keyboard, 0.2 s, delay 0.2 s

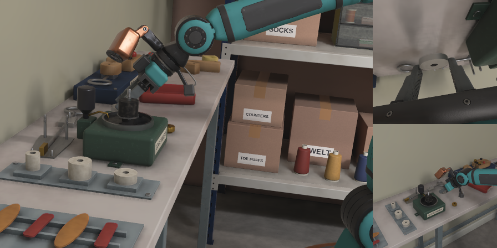R -122 355 1251, -68 73 -6, 9 0 -100, 46. Camera 414, 2 30 95, 100 -7 0

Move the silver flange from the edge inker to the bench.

> f7 w1 x10
